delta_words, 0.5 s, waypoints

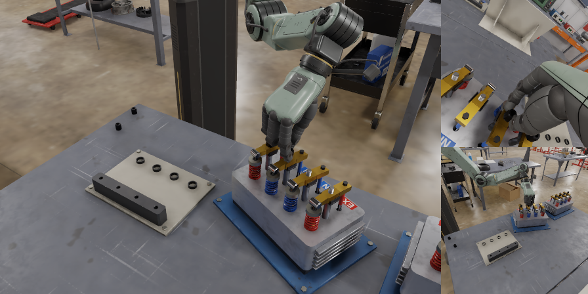R 137 503 645, -3 100 -2, -77 -4 -63, 0, tips 9 44 149, 30 67 150, 9 54 83, -13 51 74. Base. Camera 703, 0 61 79, 100 1 0

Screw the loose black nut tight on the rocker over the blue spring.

R right 1 tipaway 0t513506498i493496498r500500499 B500500500
